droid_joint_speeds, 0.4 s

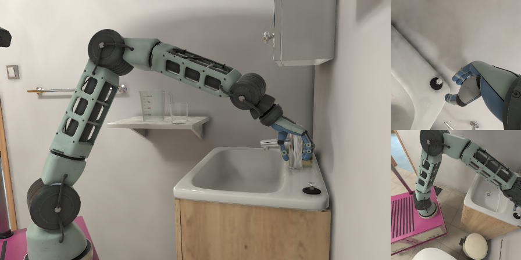R joints -5 22 -49 98 38 27 -28, 842 -440 947, 8 -6 -99, 81 -58 10, 33, tips 13 17 104, 18 62 105, 3 62 105, -10 63 102, -23 64 92. Camera 238 -1014 1153, 46 87 -16, 88 -47 -3

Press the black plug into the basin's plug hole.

[0.07, 0.18, 0.05, -0.18, 0.05, 0.04, 0.09, 0.59, 0.000, 0.000, 0.000, 0.000, 0.000, 0.000, 0.000, 0.000, 0.000, 0.000, 0.000, 0.000, 0.000, 0.000, 0.000]
